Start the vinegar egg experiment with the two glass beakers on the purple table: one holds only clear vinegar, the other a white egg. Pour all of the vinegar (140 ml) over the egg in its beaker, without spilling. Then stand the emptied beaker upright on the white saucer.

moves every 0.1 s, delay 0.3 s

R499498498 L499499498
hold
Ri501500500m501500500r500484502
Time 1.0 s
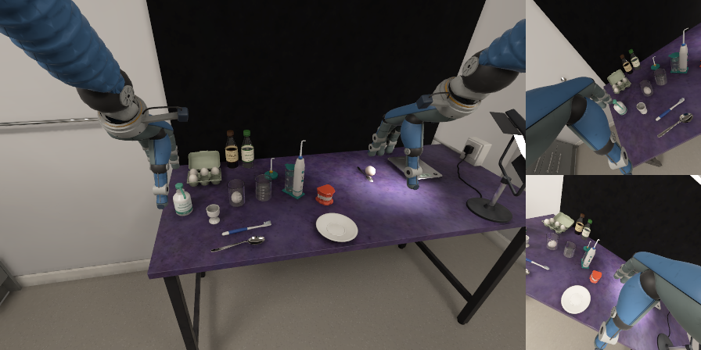C533 R594595412500600500482500598154t526483696i537667699m507668700r478668694e612460294 L436599396500600500518500402153t527517696i537333698m507332700r478331694e441460280

Ri503500500m502500500r500434490
Ri504500500m503500500r502406454 L499498499
Rm503500500r504421417
Rr504464426
hold
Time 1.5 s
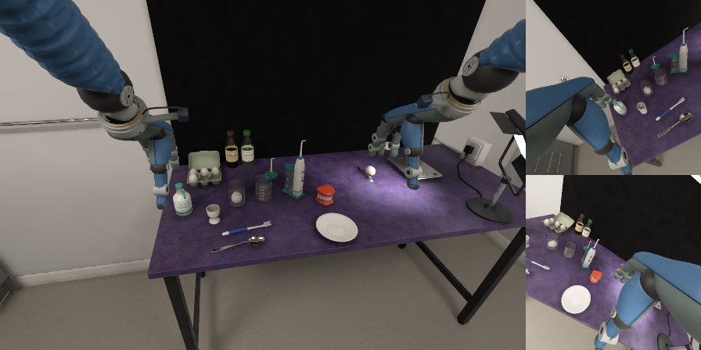C533 R594595412500600500482500598154t526483696i538667699m508668700r478643695e612461294 L436599396500600500518500402153t527517696i537333698m507332700r478331694e441460280

hold
R498499499t500501500i501498501m500499500
R492502502502503502500t500509502i501487501m500491500 L498499498
R484506506503506504500t500514502i500485501m500488500 L497499497
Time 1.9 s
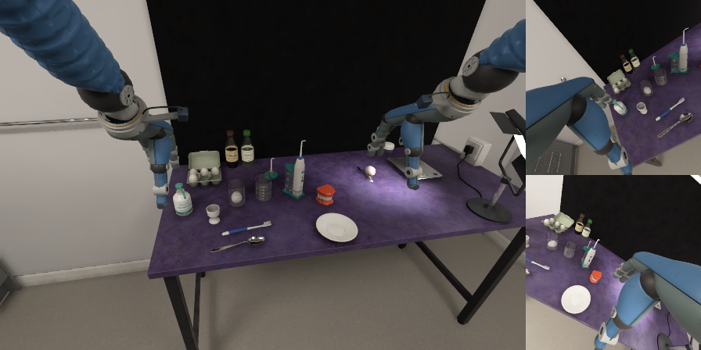C533 R594595412500600500482500598154t526482696i541667699m511668700r482565609e612460294 L436599396500600500518500402153t527517696i537333698m507332700r478331694e441460280

R470512509505509507500t500514502i500489500m500488500 L494499496
R459516511506512510500i500490499m500488500 L492498494
R449519511508514512500t500504500i500489500m500488500 L490498493
R444521510508515512500i500489500m500488500 L489498492
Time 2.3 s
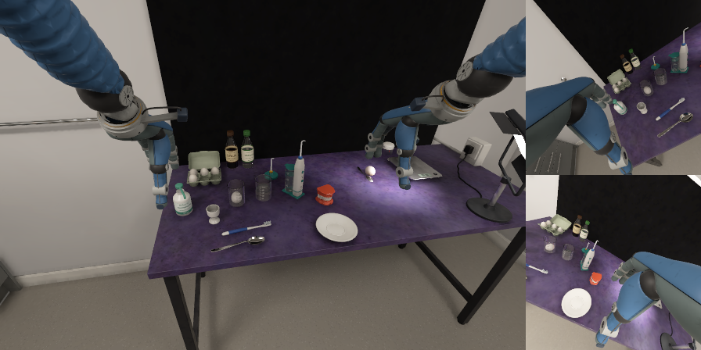C533 R591597414497600502487498599138t526492698i542653700m511658700r482565607e610461295 L436599396500600500518500402153t527517696i537333698m507332700r478331694e441460280

R442522509508515512500t500502498i500487500m500488500 L487499491
R441522510508515512500t500508499m500488500 L485499490
R441522511508515513500t500510500i500495500m500495500 L483499490
R442522513508514513500t500511500i500498500m500495500 L483498490
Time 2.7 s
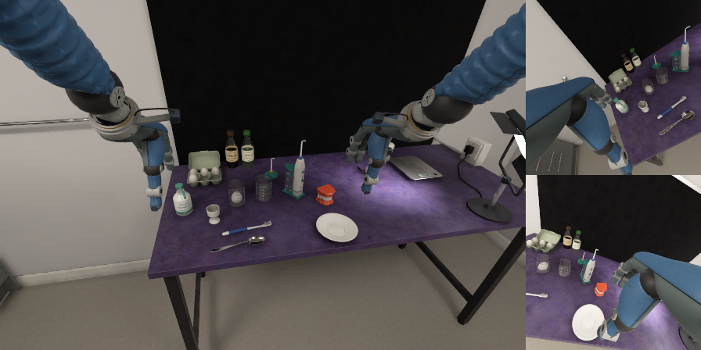C533 R575603418485598511503489599118t526499699i542642700m511645700r482565607e601462303 L433599394500600500518500402153t527517696i537333698m507332700r478331694e439459279

R443522515508514513500t500511500 L482498489
R444523517508514513500t500502500i500498500r500500499 L482498488
R446524521509515513500t500508500i500494500m500494499r500500496 L482499488
R449524524509515513500t500499500i500499500m501500500r499500500 L482499488
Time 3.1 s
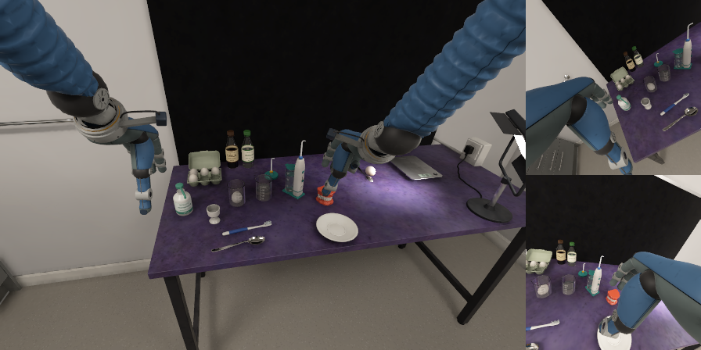C533 R551613424473592526527481594097t527511698i542632700m511634700r482565607e587468314 L427599391500600500517500402153t527517696i537333698m507332700r478331694e436458277

R453524528509516513500t500509500i500498500m500497500r500500498 L482499488
R456524530508515513500t500501500i500504500m500502501r500500502 L482499489
R461525532509515513500i500503500 L484498490
R466525534509515513500m500502500 L485499490
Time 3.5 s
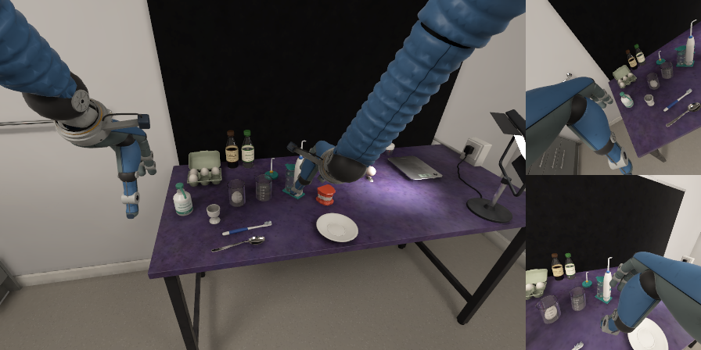C533 R534620432466585540546478586086t527517698i542628700m511629699r482565605e572480326 L422599388500600500517500402153t527517696i537333698m507332700r478331694e431456275

R471525534509516514500 L487499490
R475524534509516514500 L488498491
R481523529509515513500 L490498493
R486521525509513511500 L492498494
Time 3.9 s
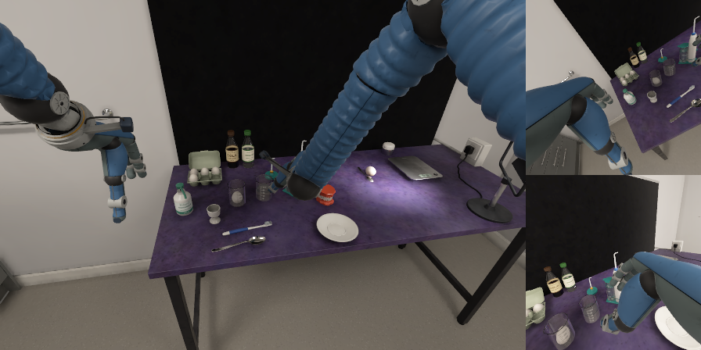C533 R518631446462573557568480571088t527518698i542632700m511631700r482565606e559497337 L416599384500600500517500402153t527517696i537333698m507332700r478331694e427455272

R490516518507510509500 L494499495
R494511512505507507500 L496498496
R498504506503504504500 L499498497
hold
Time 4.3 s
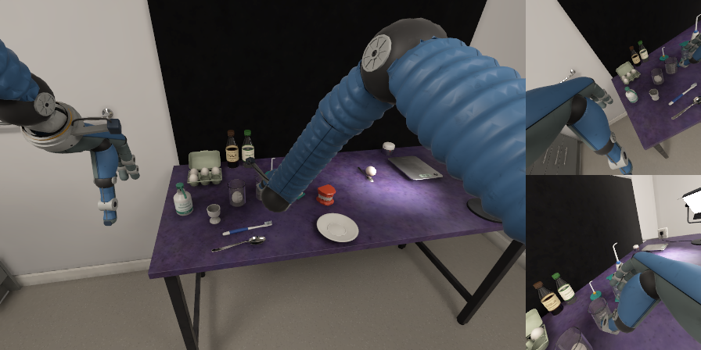C533 R511639457464561571583486555088t527518698i542632700m511632700r482565606e551517343 L412599381500600500518500402153t527517696i537333698m507332700r478331694e424454271

hold
hold
L501499499
hold
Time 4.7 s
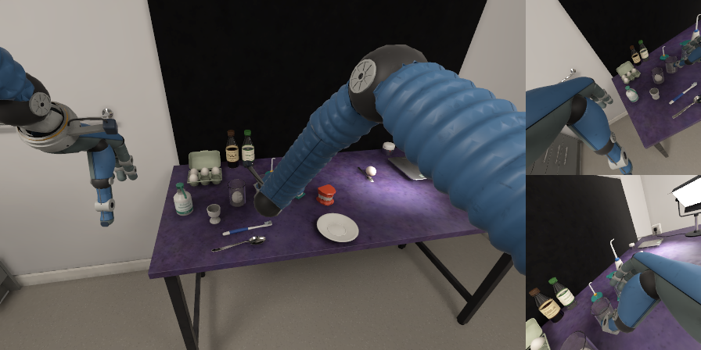C533 R510641460465557574586488550088t527518698i542632700m511632700r482565606e549524345 L411599381500600500518500402153t527517696i537333698m507332700r478331694e423454270

hold
L501498498
R502496498 L502497497
hold
hold
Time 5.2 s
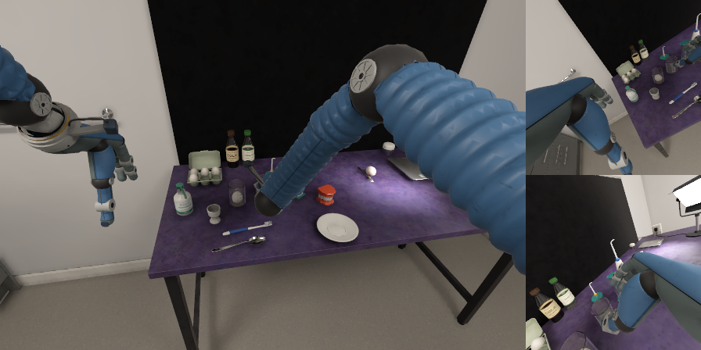C533 R510641460465557574586488550088t527518698i542632700m511632700r482565606e549524345 L411599381500600500518500402153t527517696i537333698m507332700r478331694e423454270

hold
hold
R498506504
R496513509
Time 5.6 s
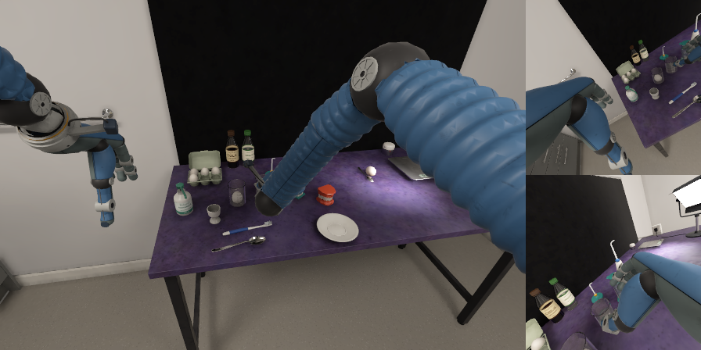C533 R510641460465557574586488550088t527518698i542632700m511632700r482565606e549524345 L411599380500600500518500402153t527517696i537333698m507332700r478331694e423454270

R493521515
R492524518501500500500
R491525519
R492523518
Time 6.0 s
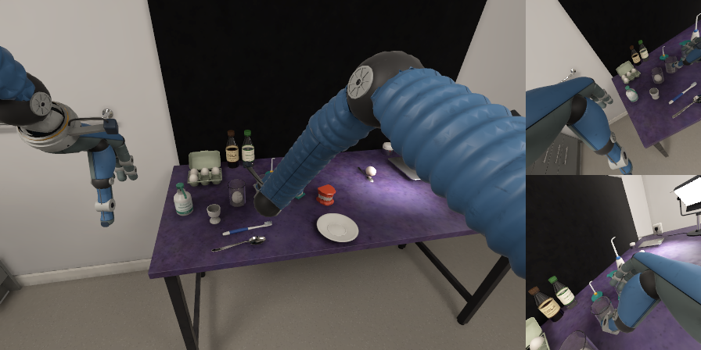C533 R509644462465557574586488550088t527518698i542632700m511632700r482565606e548526346 L411599380500600500518500402153t527517696i537333698m507332700r478331694e423454270

R493519516
R494516513
R495514510
R496512508
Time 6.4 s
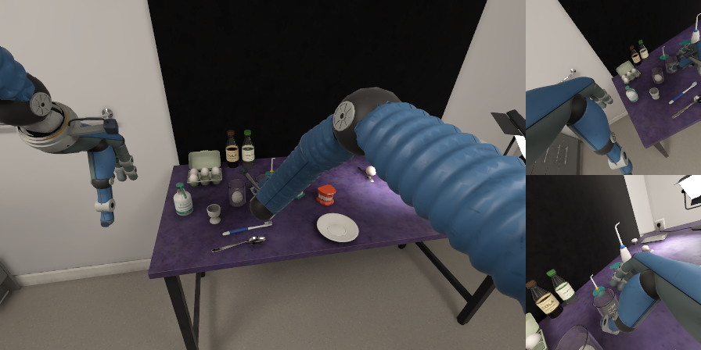C533 R506652469465557574586488550088t527518698i542632700m511632700r482565606e545539347 L411599380500600500518500402153t527517696i537333698m507332700r478331694e423454270

R498506505
hold
hold
R501498498 L501498499
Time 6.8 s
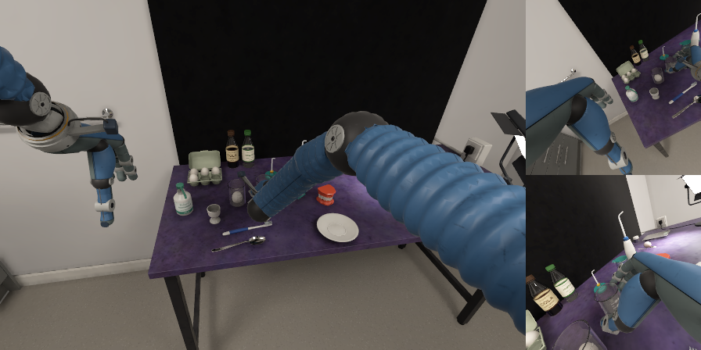C533 R504659474465557574586488550088t527518698i542632700m511632700r482565606e543549347 L411599380500600500518500402153t527517696i537333698m507332700r478331694e423454270

hold
Rt500504500i500496500m500496500
Rt500512500i500488500m500488500
Rt500512500i500488500m500488500
Rt500511500i500488500m500488500
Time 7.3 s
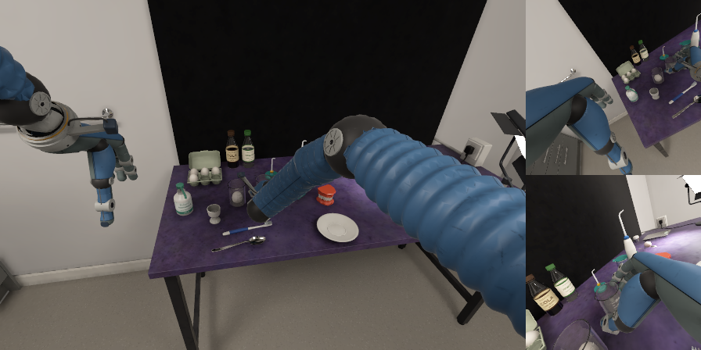C533 R503659475465557574586487550088t527518698i542632700m511632700r482565606e543550347 L411599380500600500518500402153t527517696i537333698m507332700r478331694e423454270

Rt500509500i500501500m500495500
Rt500497500m500499500
Rt500504499i500496499m500498499r500500499
Rt500510498i499491499m500494498r500500495
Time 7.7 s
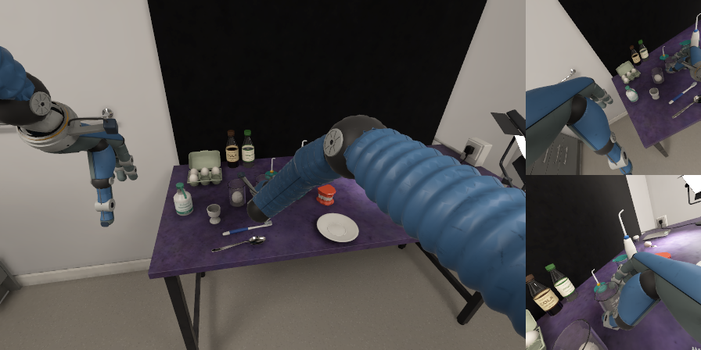C533 R503659475465557574586488550066t527529698i542621700m511619700r482565606e543550346 L411599380500600500518500402153t527517696i537333698m507332700r478331694e423454270

Rt501517497i499489499m500492498
Ri499491499r500500495
Rt501517497i499490499m500491498r500500495
Ri499489499
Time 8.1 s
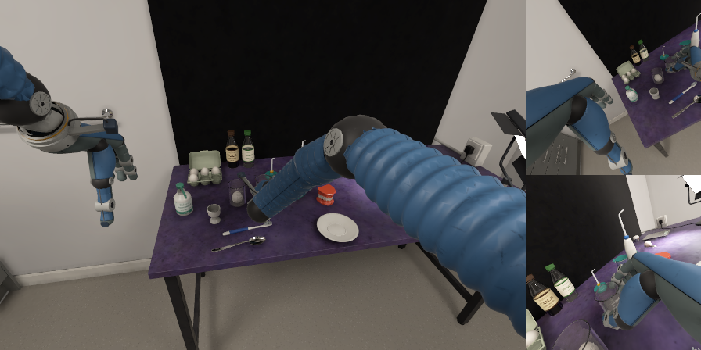C533 R503659475465557574586488550064t527529698i542621700m511618699r482565605e543550347 L411599380500600500518500402153t527517696i537333698m507332700r478331694e423454270

Rr500501496
Rr500501496
R501497498
R500489497r500501496
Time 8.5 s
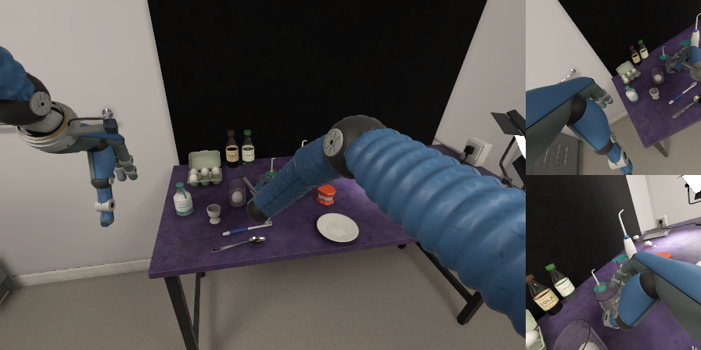C533 R503659475465557574586488550063t527530698i542620700m511617699r482565599e543550347 L411599380500600500518500402153t527517696i537333698m507332700r478331694e423454270

R499480496
R498469493498497498500i499491498r500502497
R498463490495493495500
R498465488492489493500t503518497r499502498
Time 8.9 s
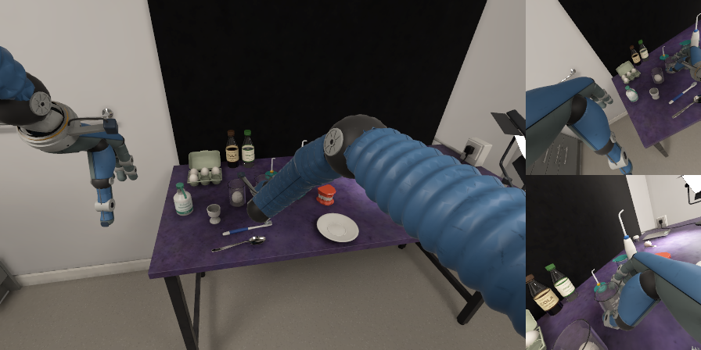C533 R503659474465557574586488550062t526530698i542619700m511616699r482566594e543550346 L411599380500600500518500402153t527517696i537333698m507332700r478331694e423454270

R498471488491487492500
R497479488491487492500
R497483489491487492500
R497485490492487491500
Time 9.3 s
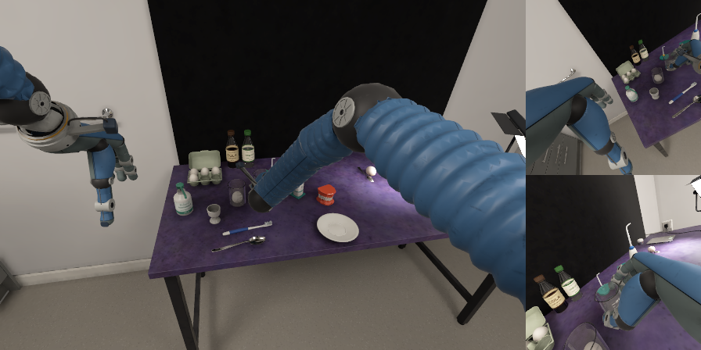C533 R502649471463562569581486556062t526529698i542619699m511616699r481568591e545535346 L411599380500600500518500402153t527517696i537333698m507332700r478331694e423454270

R497486491492487490500
R496488491493487490500
R495489493493487490500
R495491494494487490500
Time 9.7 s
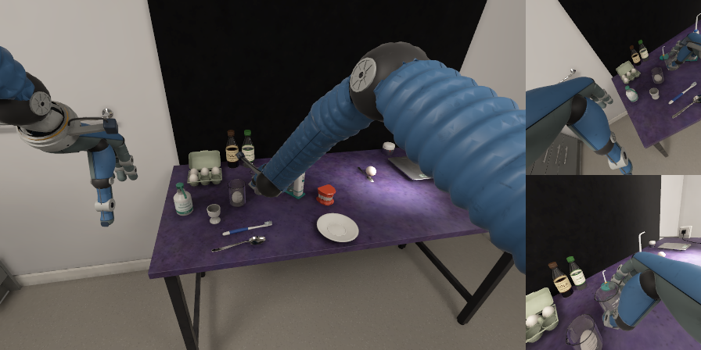C533 R500644467460573555569485570062t526530698i542619699m511616699r481569590e549522344 L411599380500600500518500402153t527517696i537333698m507332700r478331694e423454270

R495493496494487489500
R495494497495488489500
R495495498495488489500
R495495499496488489500
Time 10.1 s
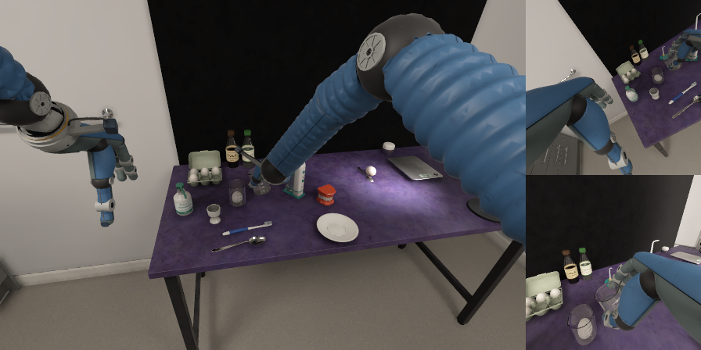C533 R498641464461582541554484582062t526530698i542619699m511616699r481569590e549515342 L411599380500600500518500402153t527517696i537333698m507332700r478331694e423454270

R496496501497488489500
R496496502498488489500
R497498501498489489500e465514493
R498498501499491491500e469516494
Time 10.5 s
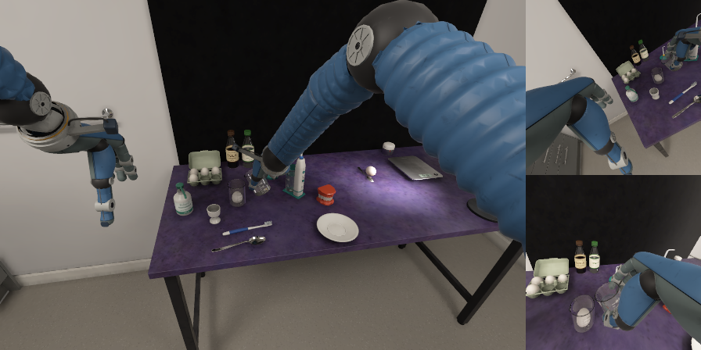C533 R496641463467590529538484591062t526530698i542619699m511616699r481569590e544512340 L411599380500600500518500402153t527517696i537333698m507332700r478331694e423454270

R498498500500494493500e475516496
hold
hold
hold
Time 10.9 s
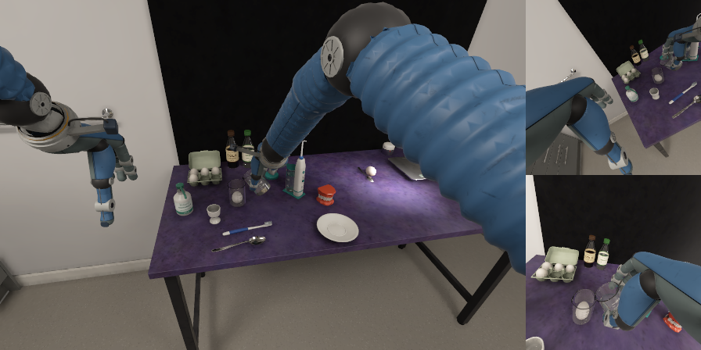C533 R495641463475594522523484596062t526530698i542619699m511616699r481569590e535513337 L411599380500600500518500402153t527517696i537333698m507332700r478331694e423454270

hold
R504499496
hold
hold
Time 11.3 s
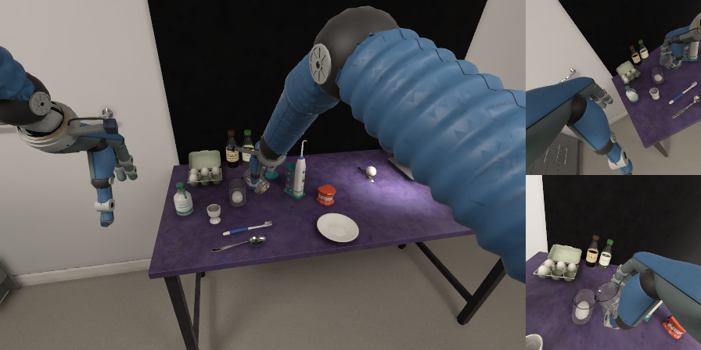C533 R494641464478595521518483597062t527530698i542619699m511616699r481569590e532514336 L411599380500600500518500402153t527517696i537333698m507332700r478331694e423454270

hold
hold
hold
hold
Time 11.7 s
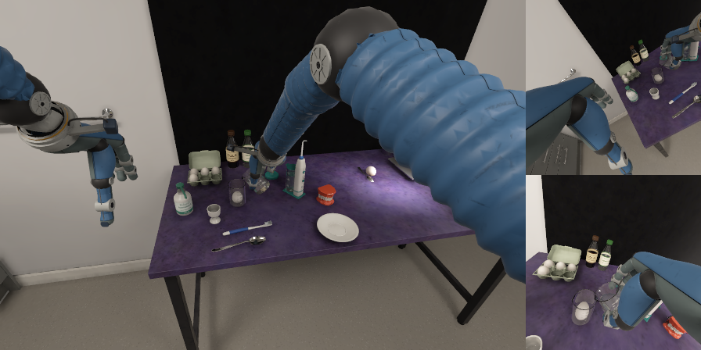C533 R494641464478595521519483597062t527530698i542619699m511616699r481569590e532514336 L411599380500600500518500402153t527517696i537333698m507332700r478331694e423454270

hold
hold
hold
R501497497500498497500e503510505
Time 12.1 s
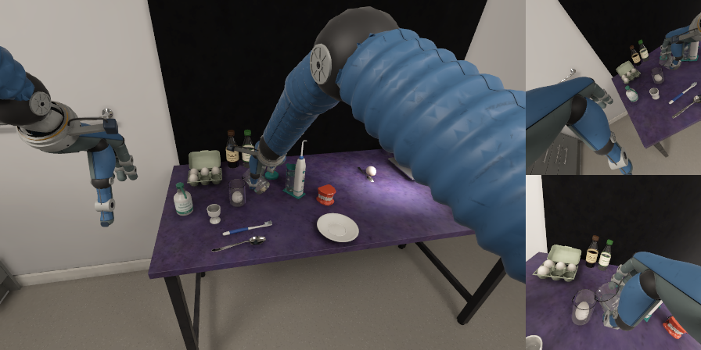C533 R494641464478595521519483597062t527530698i542619699m511616699r481569590e532514336 L411599380500600500518500402153t527517696i537333698m507332700r478331694e423454270

R499496498499497494500e510511508
R495495500499495491500
R492495500499494489500
R491493502499494488500
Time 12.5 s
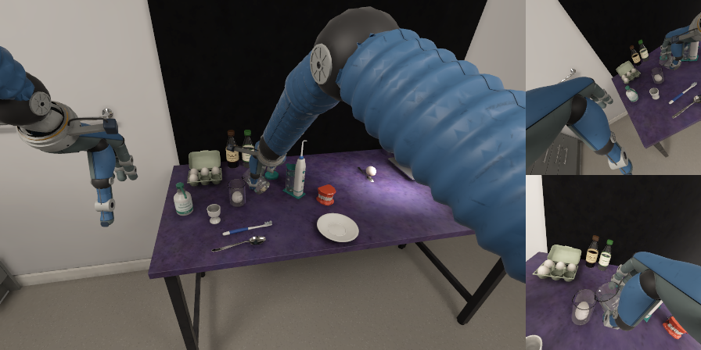C533 R494641465479595521518483597062t527530698i542619699m511616699r481569590e533514336 L411599380500600500518500402153t527517696i537333698m507332700r478331694e423454270

R492492503499494489500
R493493502500494490500
R494494501500494491500
R495496500500494492500
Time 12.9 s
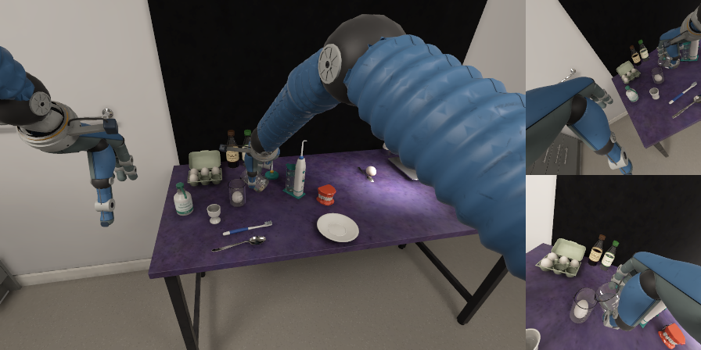C533 R492640466491598518510482598062t527530698i542619699m511616699r481569590e536516338 L411599380500600500518500402153t527517696i537333698m507332700r478331694e423454270

R497495500500495493500
R499496500501496494500
R499497500501496494500
R499498499501496493500
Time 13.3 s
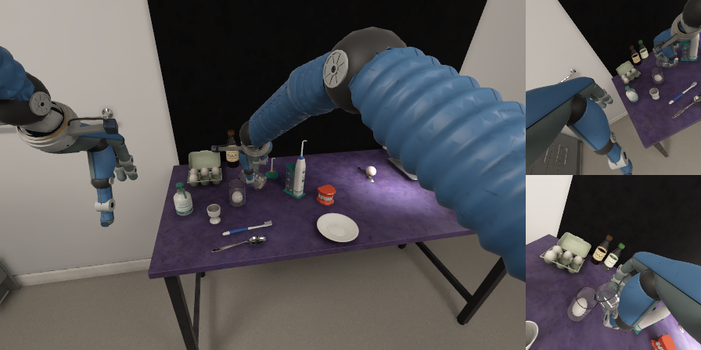C533 R490639467503599517501483599062t527530698i542619699m511616699r481569590e538520340 L411599380500600500518500402153t527517696i537333698m507332700r478331694e423454270

R498497499501496493500
R498496499501496493500
R498496499501496493500
R498497499501496493500
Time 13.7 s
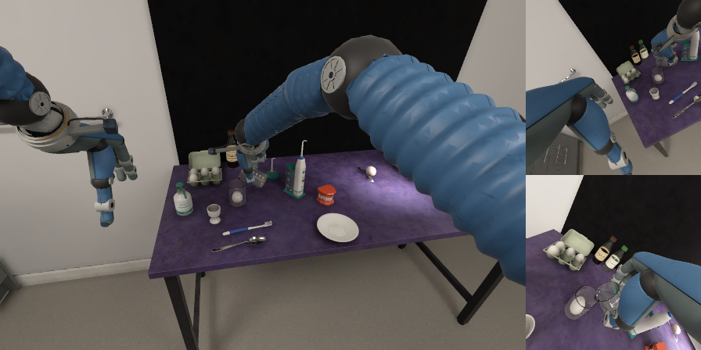C533 R490638468510598517494483598062t527530698i542619699m511616699r481569590e537522341 L411599380500600500518500402153t527517696i537333698m507332700r478331694e423454270

R498497499501497493500
R499498499501497493500
R498497499501496493500
R498496499501496492500
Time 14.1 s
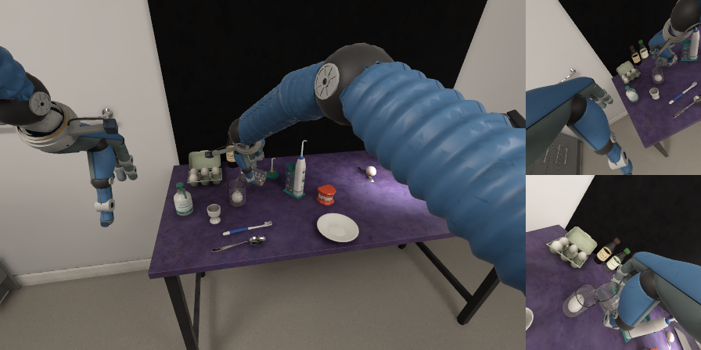C533 R489638468519596519488483598062t527530698i542619699m511616699r481569590e535524340 L411599380500600500518500402153t527517696i537333698m507332700r478331694e423454270

R497496499501496493500
R498496498501497493500
R498497498501496493500
R498497498502496493500
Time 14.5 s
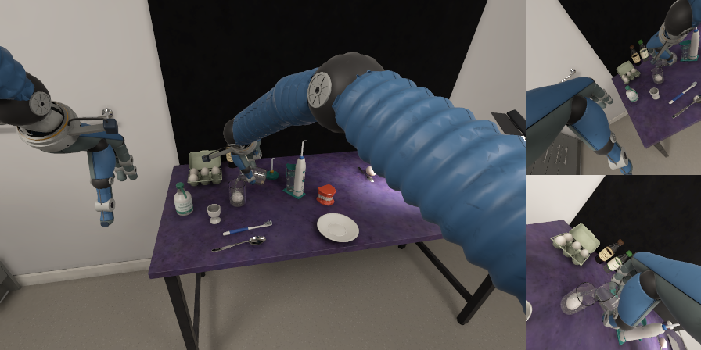C533 R489637469527594520482484597062t527530698i542619699m511616699r481569590e532527340 L411599380500600500518500402153t527517696i537333698m507332700r478331694e423454270

R498496499502496493500
R497497498502496493500
R497496498502496492500
R497497498502496492500
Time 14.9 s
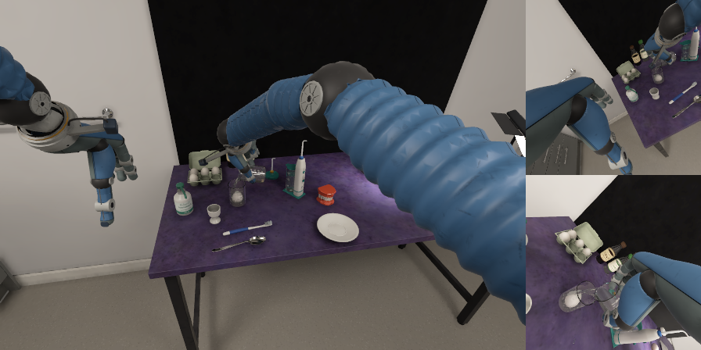C533 R488637469534591522476485596062t527530698i542619699m511616699r481569590e530529339 L411599380500600500518500402153t527517696i537333698m507332700r478331694e424454270

R498497498502496492500
R497498498502496492500
R497497497502496492500
R497497497502496492500
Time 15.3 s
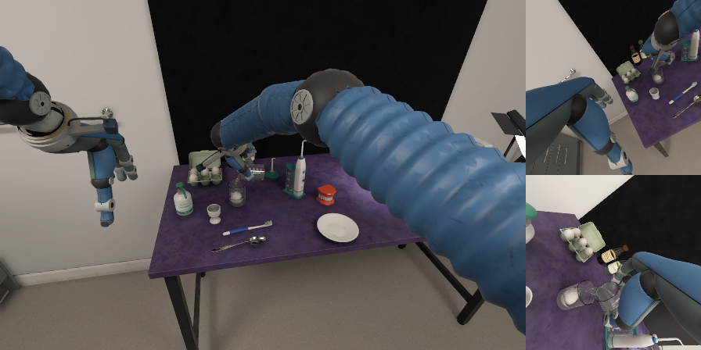C533 R487636470542587526470486594062t527530698i542619699m511616699r481569590e527532338 L411599380500600500518500402153t527517696i537333698m507332700r478331694e424454270

R497497497503496492500
R496497497503495492500
R495497496503495491500
R495497496503495490500e495528501
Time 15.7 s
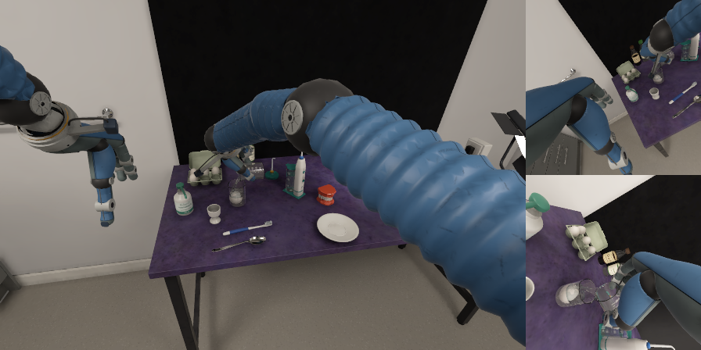C533 R486636470549582530464488593062t527530698i542619699m511616699r481569590e523535337 L411599380500600500518500402153t527517696i537333698m507332700r478331694e424454270

R494497496504495489500e497530501
R495497496504494488500e496529501
R495498496505494488500e496529500
R494498495505493488500e494528501
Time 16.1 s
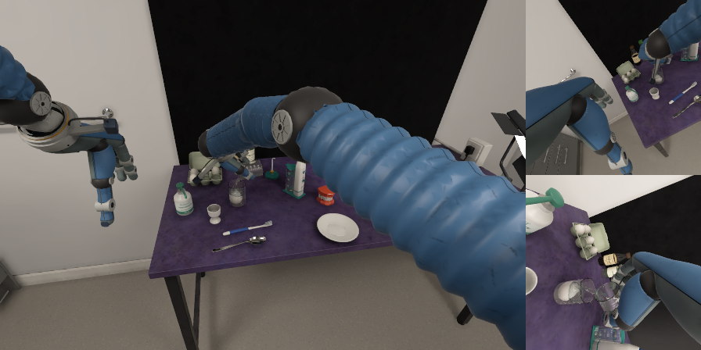C533 R485635470555576535459489590062t527530698i542619699m511616699r481569590e520537336 L411599380500600500518500402153t527517696i537333698m507332700r478331694e424454270

R494498495505493488500e496527500
R496499495504494489500e495526499
R497498496504495492500e497525500 Le495504509
R499498496502497495500
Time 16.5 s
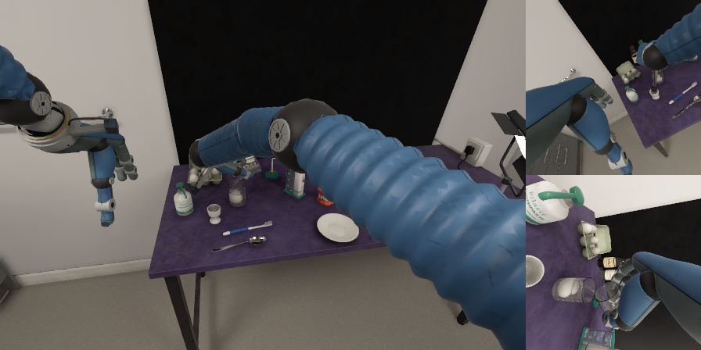C533 R482634470564563544450491586062t527530698i542619699m511616699r481569590e519541336 L412599380500600500518500402153t527517696i537333698m507332700r478331694e424454270

hold
hold
hold
hold
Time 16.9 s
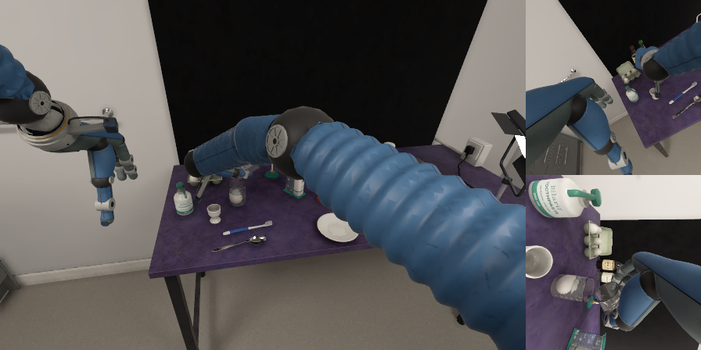C533 R480633470567554551444493582062t527530698i542619699m511616699r481569590e518544336 L412598380500600500518500402153t527517696i537333698m507332700r478331694e424454270

hold
hold
hold
hold
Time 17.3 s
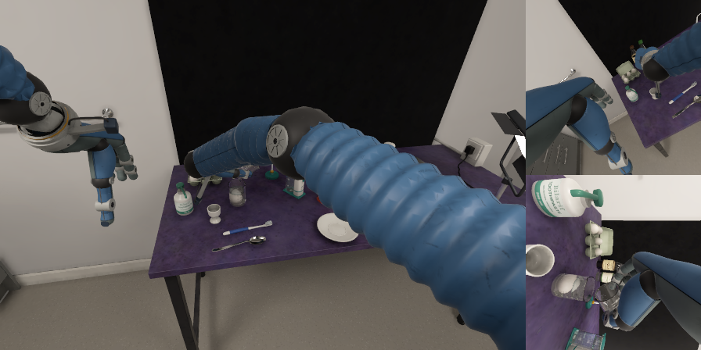C533 R480634470568553551443493582062t527530698i542619699m511616699r481569590e518544336 L412599380500600500518500402153t527517696i537333698m507332700r478331694e424454270

R504496499499501503500
R506495499497502507500
R511493500495503512500
R516493498493504516500
